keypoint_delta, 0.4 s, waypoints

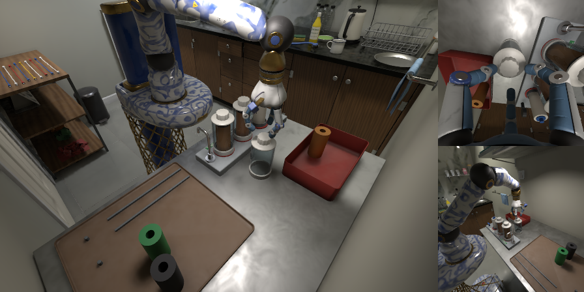R 121 387 509, 0 100 1, -43 -1 90, 55, tips 0 -35 147, 31 18 147, -30 18 147. Base. Camera 582, -3 67 74, 100 4 0

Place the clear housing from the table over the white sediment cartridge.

R502536494501499494498499502t500500500i500500500m500500500 B500500500
